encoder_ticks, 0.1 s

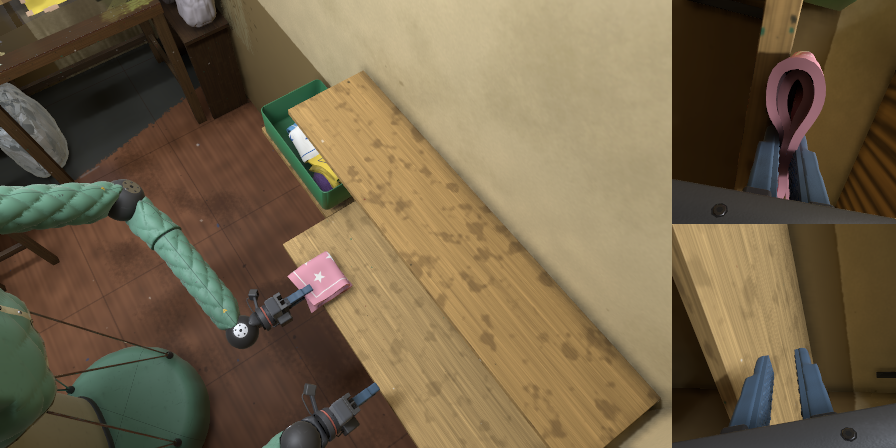R joints -7 23 11 115 29 -38 -94, 728 -470 865, 95 4 -31, 31 1 95, 20. L joints 42 13 -90 91 -48 -82 9, 742 -151 791, 100 1 -1, 1 0 100, 10. Torso joints 744. Base. Camera 595 -554 2079, 23 37 -90, 84 -55 -2
1965,2306,2177,3355,2377,1617,981,20,2532,2199,1027,3085,1501,1115,2149,10,744,0,0,2048

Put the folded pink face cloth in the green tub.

1965,2306,2177,3355,2377,1617,981,20,2532,2199,1026,3084,1500,1115,2149,0,744,0,0,2048
